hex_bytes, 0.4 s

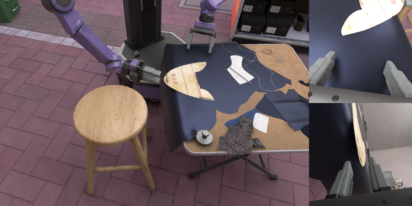R 11 703 734, 94 8 -32, 8 -100 -3, 33. L 216 692 920, -22 72 -66, -95 0 32, 94. Camera 712, 0 77 64, 100 0 0

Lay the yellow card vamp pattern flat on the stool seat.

7F080693F800800800A75800800800800800800000
